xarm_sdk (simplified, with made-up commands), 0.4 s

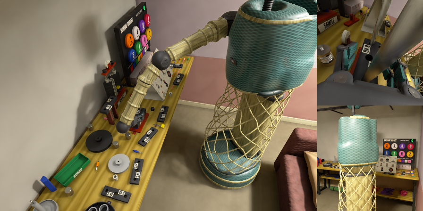R 773 -246 97, -59 -68 -44, -76 66 1, 76. Base. Camera 972 822 1194, -24 -69 -69, -92 39 -7
arm.set_servo_cartesian([773.0, -246.3, 96.6, 179.0, -63.8, -130.1])
arm.set_gripper_position(576)
base.move(0.0, 0.0, 0.0)

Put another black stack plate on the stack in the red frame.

arm.set_servo_cartesian([797.3, -218.4, 146.1, 179.0, -63.8, -130.0])
base.move(-0.1, 0.0, 0.0)
